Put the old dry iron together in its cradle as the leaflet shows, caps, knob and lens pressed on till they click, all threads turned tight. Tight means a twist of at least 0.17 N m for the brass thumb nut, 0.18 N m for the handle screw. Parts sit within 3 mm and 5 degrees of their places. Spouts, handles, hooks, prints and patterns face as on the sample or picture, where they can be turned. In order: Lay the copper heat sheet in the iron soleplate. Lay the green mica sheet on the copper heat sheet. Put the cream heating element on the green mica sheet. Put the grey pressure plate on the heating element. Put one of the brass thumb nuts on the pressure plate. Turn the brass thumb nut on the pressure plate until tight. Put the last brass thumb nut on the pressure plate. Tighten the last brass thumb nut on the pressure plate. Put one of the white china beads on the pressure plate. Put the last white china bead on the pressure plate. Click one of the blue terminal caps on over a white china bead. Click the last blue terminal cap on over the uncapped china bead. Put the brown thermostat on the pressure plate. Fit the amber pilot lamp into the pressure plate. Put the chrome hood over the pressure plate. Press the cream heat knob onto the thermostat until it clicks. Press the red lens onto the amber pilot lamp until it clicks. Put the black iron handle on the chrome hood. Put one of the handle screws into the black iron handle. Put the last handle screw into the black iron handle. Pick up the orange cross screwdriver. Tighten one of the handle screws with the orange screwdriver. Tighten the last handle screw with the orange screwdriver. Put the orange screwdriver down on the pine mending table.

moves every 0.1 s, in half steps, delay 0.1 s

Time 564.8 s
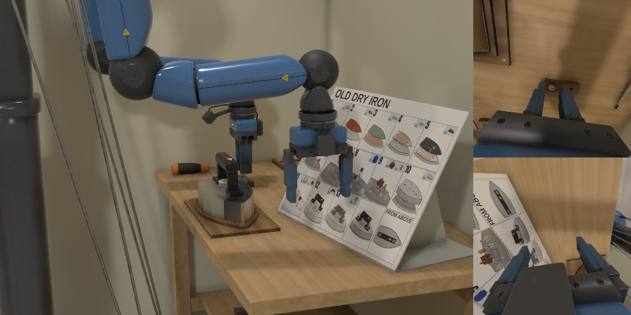C513 R536603600500600501404500473094e456542598 L502619720500600500478500598029e425542703

L500524500
L500522500
L500514500
hold
hold
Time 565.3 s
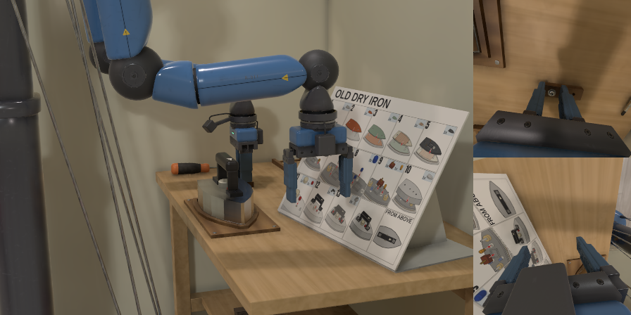C513 R536603600500600501404500473094e456542598 L502624720500600500478500598029e427542703

L500500500500500500471
hold
hold
hold
hold
hold
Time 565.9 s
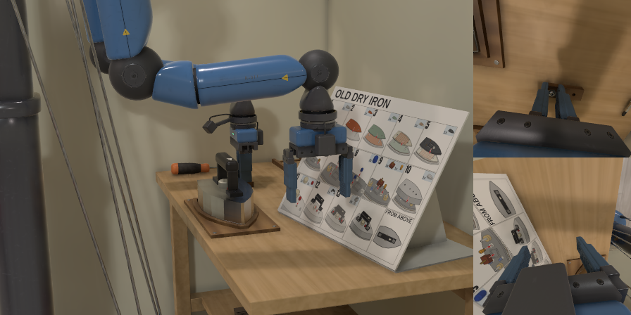C513 R536603600500600501404500473094e456542598 L502624720500600500478500598015e427542703

hold
hold
L500486500
L500468497500498500500
L498448483500492500500
L497436468500486500500
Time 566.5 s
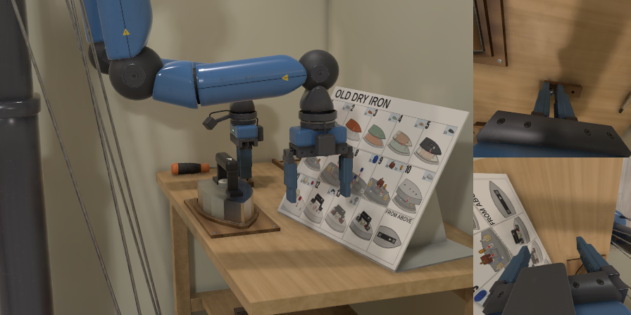C513 R536603600500600501404500473094e456542598 L502621720500600500477500597014e426542703

L496440455500476500500
L496452445499466502500
L497462440499462502500
L498466439500462500500
L497470438500462500500
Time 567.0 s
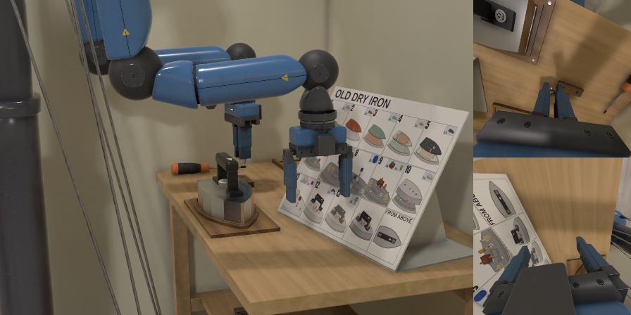C513 R536603600500600501404500473094e456542598 L501606707500600500453500589014e421542702

L495472436497464500500
L496472435497464500500
L496472435500462500500
L496474435500462500500
L496474435499462502500
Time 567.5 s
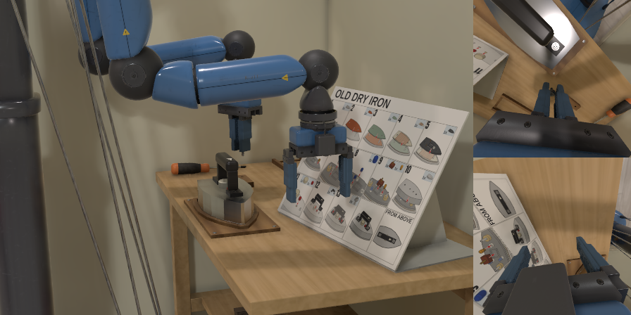C513 R536603600500600501404500473094e456542598 L500598690500600501425500567014e421542702

L496474435497462500500
L499474434498462499500
L496474435500462500500
L496474435500464500500
L496476435499464502500
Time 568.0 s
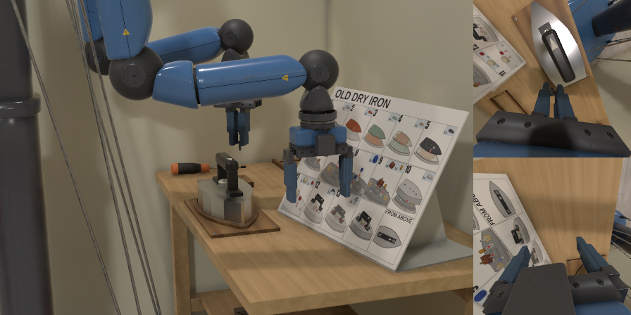C513 R536603600500600501404500473094e456542598 L499590670500600501405500532014e426542699

L496480432499462502500
L497488430498462499500
L496498432498462499500
L494516438500462500500
L495534446500464500500
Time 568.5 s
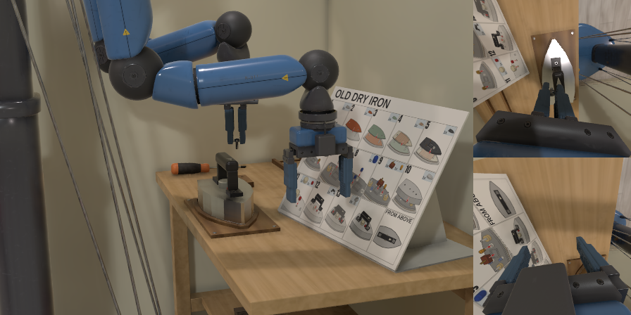C513 R536603600500600501404500473094e456542598 L498587653500600500400500501014e431541694

L495554466498468499500
L495566484498472499500
L495558496499484502500
L499506502500500500500
hold
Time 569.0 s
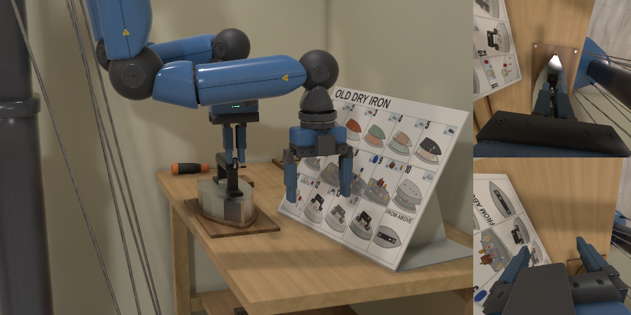C513 R536603600500600501404500473094e456542598 L497595645500600500402500479014e433541692

hold
L500500500
hold
L500500497500498500500
L500498493498492499500
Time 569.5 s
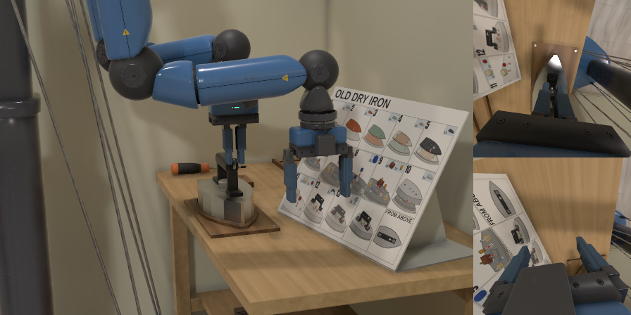C513 R536603600500600501404500473094e456542598 L497595645500600501402500479014e433541692

L501498488498488499500
L502508491
L500520497
L498528503
L497530508
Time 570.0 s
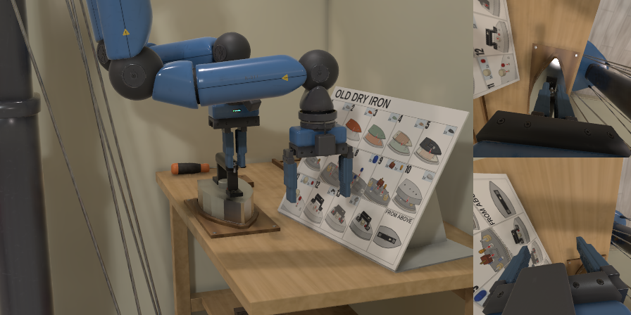C513 R536603600500600501404500473094e456542598 L498597643500600500404500473014e434541691

L498526509
L498518506
L500508503
L499502502
hold
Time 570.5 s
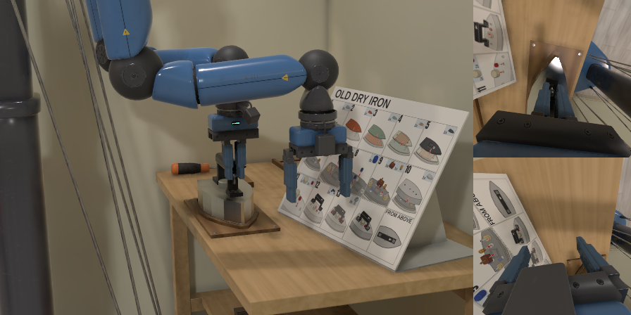C513 R536603600500600501404500473094e456542598 L497603645500600500404500473014e433541692

hold
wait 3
L500506500499498502500
L500512500
L500514500500500500500
L500512500
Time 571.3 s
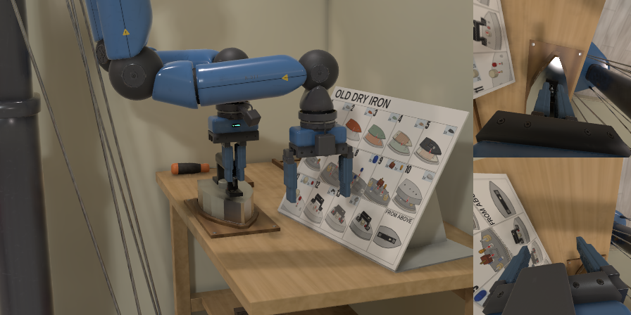C513 R536603600500600501404500473094e456542598 L497605645500600500404500473014e433541692

L500510500
L500508500
L500506500
L500506500
hold
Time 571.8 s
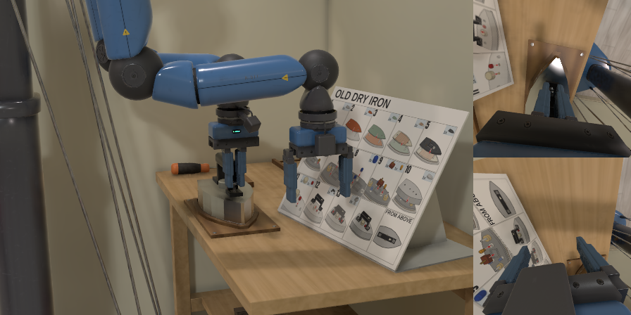C513 R536603600500600501404500473094e456542598 L497607645500600500404500473014e433541692

hold
hold
L500504500
L500510500
L500512500
L500512500
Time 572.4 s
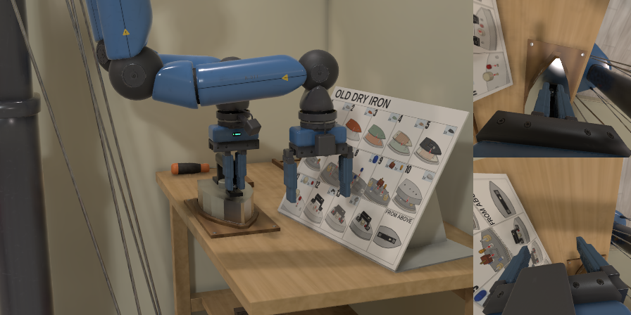C513 R536603600500600501404500473094e456542598 L497610645500600500404500473014e433541692

hold
hold
hold
L500504500500500500512
hold
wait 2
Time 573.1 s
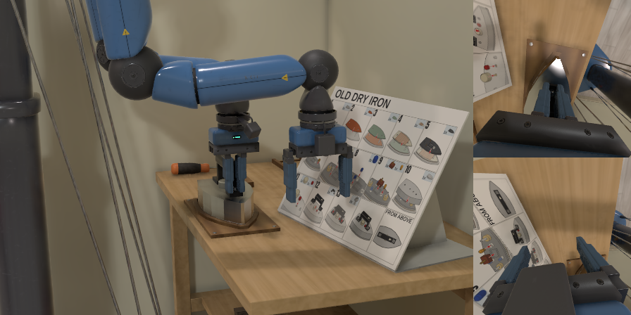C513 R536603600500600501404500473094e456542598 L497610645500600500404500473014e433541692

hold
hold
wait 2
L501486498
L501468498
L500440500500506500500
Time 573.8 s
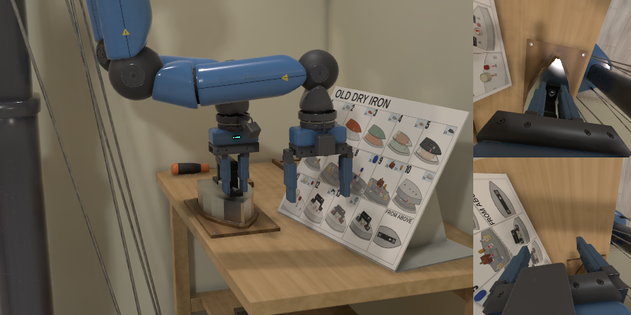C513 R536603600500600501404500473094e456542598 L497610645500600500404500473026e433541692

L499416504500514500500
L497412518500524500500
L492424537500530500500
L484458568502534501500
L480492593502538501500
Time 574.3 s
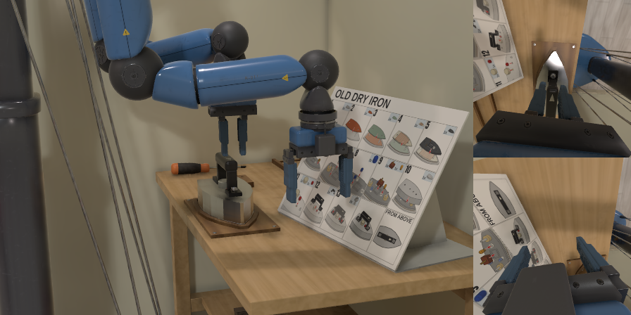C513 R536603600500600501404500473094e456542598 L496588650501600499400501492026e429542696

L478512606500538500500
L478518606500538500520
L476520605502540501500
L477518603502540501500
L477518603501538498500
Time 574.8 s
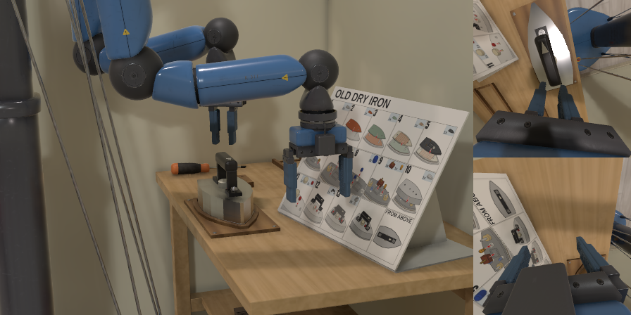C513 R536603600500600501404500473094e456542598 L491591676500600499403500525026e416542703

L479520604501538498500
L479520604503538500500
L478518606503538500500
L478518606502538501500
L481520606502538501500
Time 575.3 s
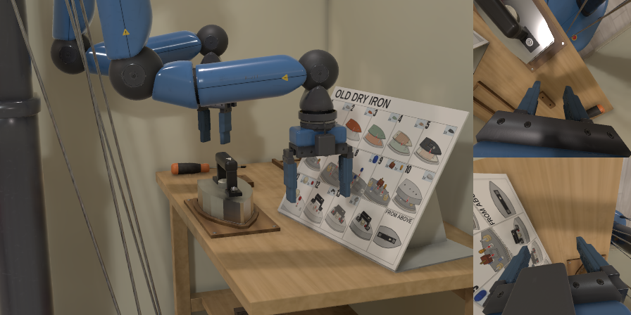C513 R536603600500600501404500473094e456542598 L485596704500600499419501558046e405541701

L481520606503538500500
L478518606501540498500
L478518606501540498500
L479520607503538500500
L479520607503538502500
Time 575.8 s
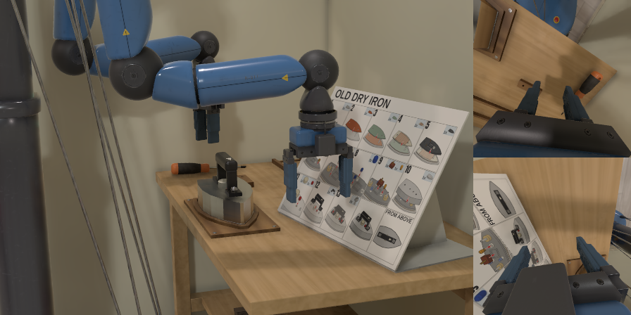C513 R536603600500600501404500473094e456542598 L479601733501600499446502584046e408542696

L482524604502536501500
L489542587503530500500
L498558566503522500500
L504552538
L506536515
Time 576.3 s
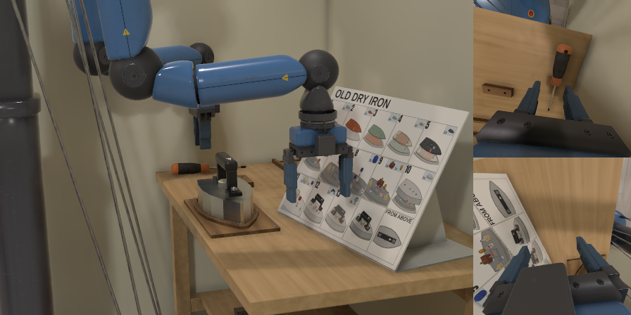C513 R536603600500600501404500473094e456542598 L475611758500600499473501596046e419543701

L505518504
L503506500
hold
L500500500500502500500
hold
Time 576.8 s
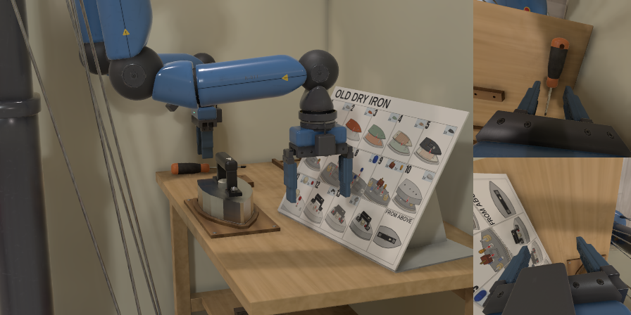C513 R536603600500600501404500473094e456542598 L476617759500600500474500597046e421542703

hold
hold
L498504499
L498510499
L498522499
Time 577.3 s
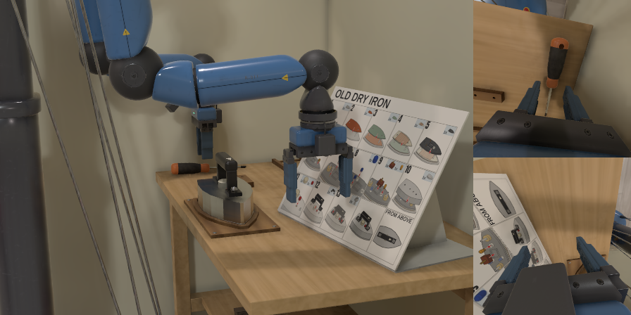C513 R536603600500600501404500473094e456542598 L476617759500600500475500597046e421542703

L500530500
L500534500
L500534500
L500526500
L500514500
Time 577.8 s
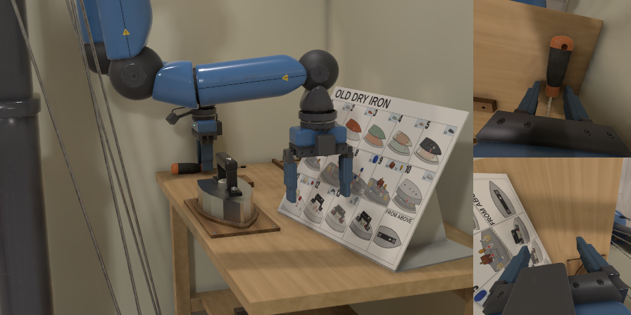C513 R536603600500600501404500473094e456542598 L476626759500600500475500597046e423542705

hold
hold
L500500500500500500460
L500500500500500500460
L500500500500500500460
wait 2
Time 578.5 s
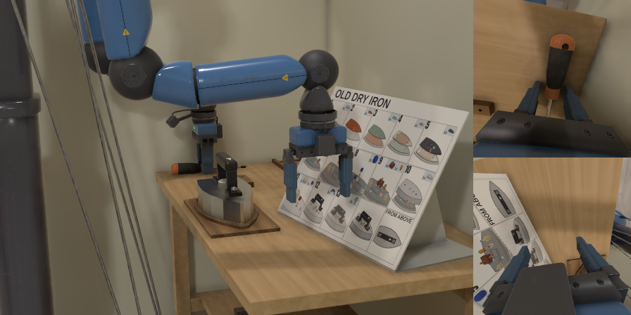C513 R536603600500600501404500473094e456542598 L476627759500600500475500597046e423542705

L500500500500500500467
hold
hold
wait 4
L501482498
L505464494
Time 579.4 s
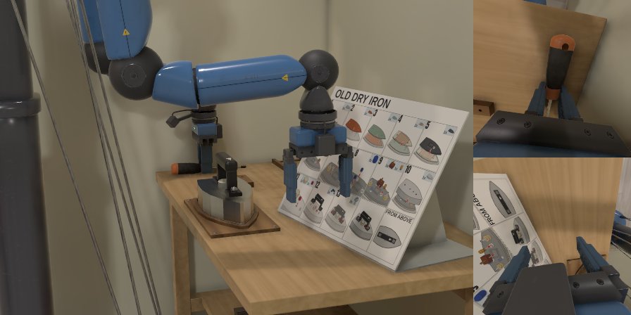C513 R536603600500600501404500473094e456542598 L476627759500600500475500597026e423542705

L521448478
L535440464
L535450466
L525468476
L514484488
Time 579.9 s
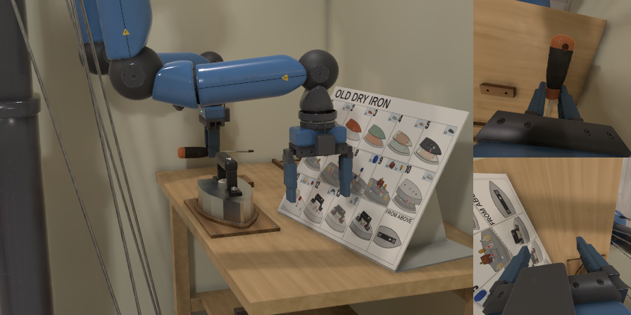C513 R536603600500600501404500473094e456542598 L482614753500600500475500597026e421542703

hold
L500500500
hold
B499500500
B493497500
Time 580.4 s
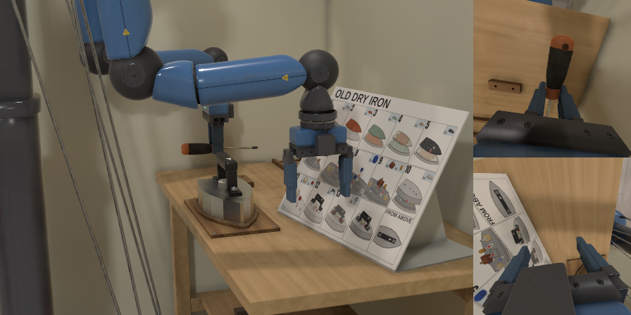C513 R536603600500600501404500473094e456542598 L484612752500600500475500597026e421542703

B482491499
B470486498
B460482498
B455479498
B454479498
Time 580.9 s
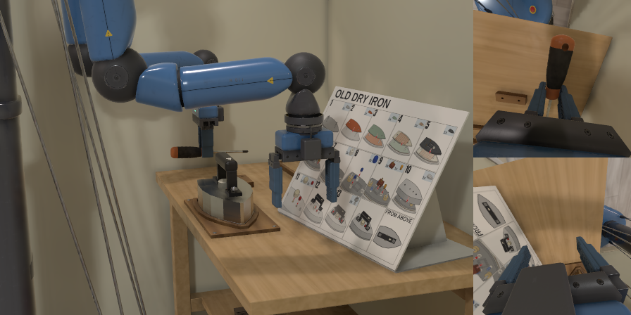C513 R527603592500600500404500474094e446542590 L475613744499600499475501597026e412542695

B459481498
B467485498
B478490499
B491496499
hold
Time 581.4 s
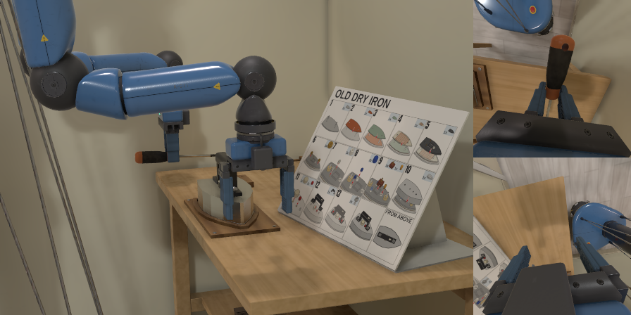C513 R507602575501600501403501474094e428542575 L457612727500600500476500597026e394542680

hold
hold
hold
hold
R496494509 L507492490499498502500 B500500500
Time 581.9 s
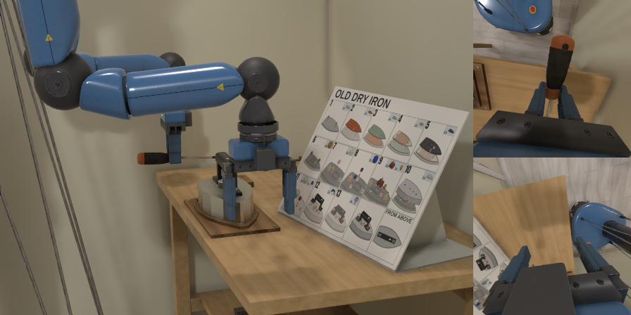C513 R508603576500600500403500474094e428542575 L458613728500600500476500597026e395542680

R498488526501498498500 L519490487499492504500
R502482551501488496500 L531488485497484510500
R504476572502480491500 L533488482493474517500
R500472582504474488500 L531486481491470518500
R497470582507470488500 L528484478491470518500
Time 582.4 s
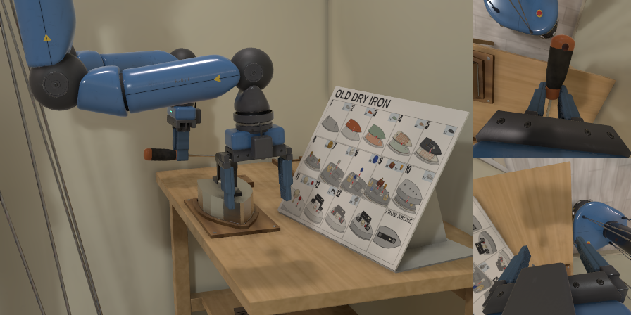C513 R508599586504600501406504467094e426542575 L463610724492600497464500593026e401542684

R498468580508468486500 L527482477490470517500
R500468582509466487500 L528484478490470517500
R499470583511466488500 L531486478488470516500
R500470584511468488460 L531486478487470515500
R500470584511468488460 L531484478487470515500
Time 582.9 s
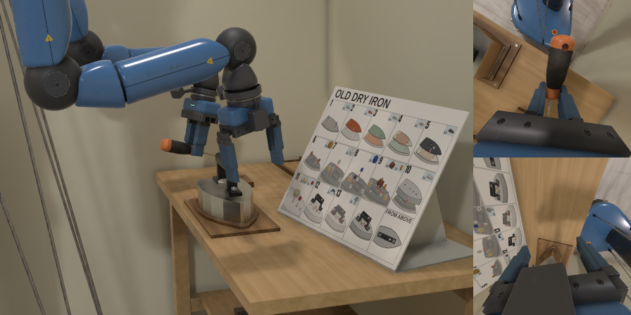C513 R508590611515598513424520438094e425542576 L472606718477596481436500577026e417538692

R500468584511468488460 L532484476485472514500
R499468583513468489500 L532484476483472513500
R496468584513466492500 L532482476483470513500
R496468584513466492470 L532482476485470511500
R496468584513468492500 L534484478483470510500
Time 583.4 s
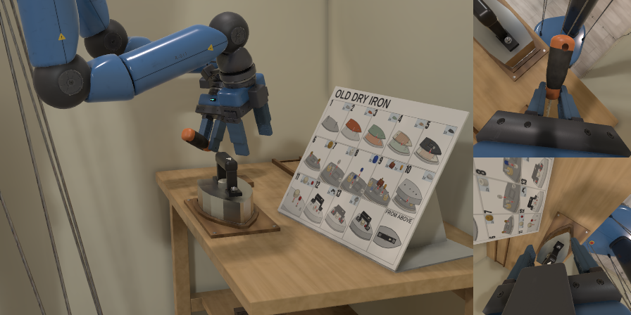C513 R507582633518595527446533422066e428542579 L480602712473589462419500559026e427534697

R495470585515468493500 L535484476481470509500
R495470585515468493500 L534484478481470509500
R496468584515468493500 L534482478481470509500
R494468582515466496500 L537482477481470506500
R493470584517466497500 L537482477480470503500
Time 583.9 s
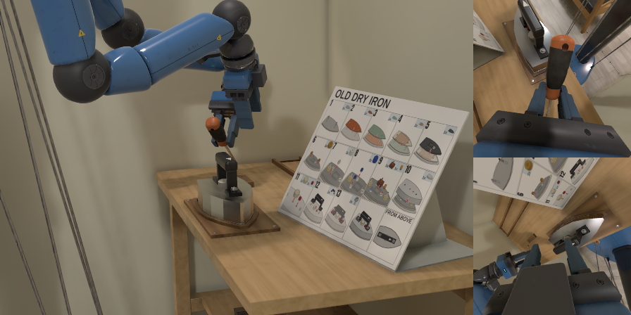C513 R506573657514589544475546415050e435541585 L490598705479578441406500533026e435528703

R492472586516468499500 L537482477480470503500
R493476584513474499500 L539482477480470503500
R495482578510480500500 L541482478480472503500
R496496556506490499500 L533484482486480502500
R498508530 L525488486493490500500
